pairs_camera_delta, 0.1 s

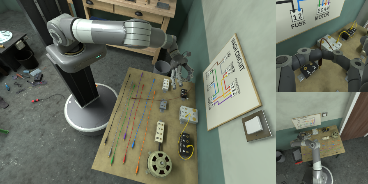R 315 -73 796, 41 91 -9, -85 34 -41, 0, tips 0 -12 158, 30 94 176, 0 6 161, -30 94 176. Base. Camera 760, 11 -53 -84

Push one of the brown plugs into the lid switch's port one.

position x=+33 y=+15 z=+29 rotation rx=-2.6 ry=+0.6 rz=-2.9 thumb thumb_x=+0 thumb_y=+12 thumb_z=-7 index index_x=+0 index_y=+0 index_z=+0 middle middle_x=+0 middle_y=-19 middle_z=-13 ring ring_x=+0 ring_y=+1 ring_z=+0 | base forward=+0 left=+0 turn_left=+0.0
